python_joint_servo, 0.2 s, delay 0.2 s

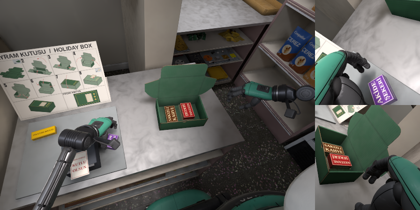R joints 26 99 -41 125 115 -18 -34, 428 -263 163, 21 20 -96, 71 64 29, 46, tips 15 17 124, 24 77 126, 6 77 125, -10 40 66, -21 39 60. L joints 9 62 -13 115 62 -57 1, 460 281 80, -1 -2 -100, -89 46 0, 78, tips 14 0 124, 24 -93 125, 6 -93 125, -10 -40 66, -21 -39 60. Torso joints 283. Base. Camera 148 205 696, 54 -21 -81, -29 -95 5
right.servo_j([0.461, 1.731, -0.719, 2.187, 2.010, -0.314, -0.596])
right.gripper.move(0.046)
right.move_thumb(0.015, 0.017, 0.124)
right.move_index(0.024, 0.077, 0.126)
right.move_middle(0.006, 0.077, 0.125)
right.move_ring(-0.010, 0.040, 0.066)
right.move_little(-0.021, 0.039, 0.060)
left.servo_j([0.154, 1.086, -0.229, 2.002, 1.084, -0.994, 0.010])
left.gripper.move(0.078)
left.move_thumb(0.014, 0.000, 0.124)
left.move_index(0.024, -0.093, 0.125)
left.move_middle(0.006, -0.093, 0.125)
left.move_ring(-0.010, -0.040, 0.066)
left.move_little(-0.021, -0.039, 0.060)
torso.move(0.283)
base.move(0.000, 0.000, 0.000)

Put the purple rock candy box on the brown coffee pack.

right.servo_j([0.460, 1.731, -0.718, 2.188, 2.009, -0.314, -0.595])
right.move_thumb(0.015, 0.016, 0.124)
right.move_index(0.023, 0.077, 0.126)
right.move_ring(-0.010, 0.041, 0.065)
left.servo_j([0.131, 1.074, -0.237, 1.984, 1.049, -0.963, 0.020])
left.move_index(0.024, -0.092, 0.125)
left.move_middle(0.006, -0.093, 0.126)
left.move_ring(-0.010, -0.040, 0.065)
left.move_little(-0.021, -0.040, 0.059)
